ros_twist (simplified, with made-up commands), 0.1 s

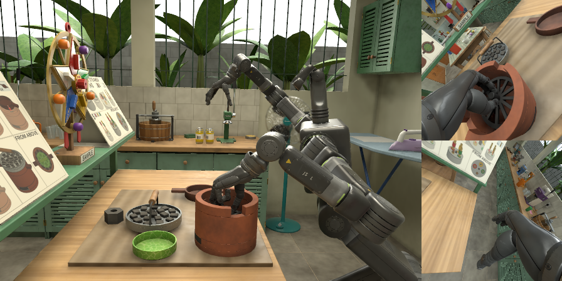R 517 -200 355, 0 0 -100, 100 0 0, 96, tips 15 -12 123, 21 106 124, 4 106 125, -13 107 122, -28 104 102. L 294 515 103, 4 0 -100, -100 -2 -4, 10, tips 16 -33 124, 24 -58 125, 6 -57 125, -10 -43 56, -22 -42 51. Base. Camera 104 1332 442, 28 -95 -17, -96 -29 3

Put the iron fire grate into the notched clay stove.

right_twist: {linear: {x: 0.000, y: 0.000, z: 0.000}, angular: {x: 0.00, y: 0.00, z: 0.00}}
right_gripper: {position: 0.096}
right_thumb: {thumb_x: 0.000, thumb_y: 0.000, thumb_z: 0.000}
right_index: {index_x: 0.000, index_y: 0.000, index_z: 0.000}
right_middle: {middle_x: 0.000, middle_y: 0.000, middle_z: 0.000}
right_ring: {ring_x: 0.000, ring_y: 0.000, ring_z: 0.000}
right_little: {little_x: 0.000, little_y: 0.000, little_z: 0.000}
left_twist: {linear: {x: 0.002, y: -0.003, z: -0.066}, angular: {x: 0.00, y: 0.00, z: 0.00}}
left_gripper: {position: 0.000}
left_thumb: {thumb_x: 0.000, thumb_y: 0.000, thumb_z: 0.000}
left_index: {index_x: 0.000, index_y: 0.000, index_z: 0.000}
left_middle: {middle_x: 0.000, middle_y: 0.000, middle_z: 0.000}
left_ring: {ring_x: 0.000, ring_y: 0.000, ring_z: 0.000}
left_little: {little_x: 0.000, little_y: 0.000, little_z: 0.000}
cmd_vel: {linear: {x: 0.000, y: 0.000}, angular: {z: 0.00}}
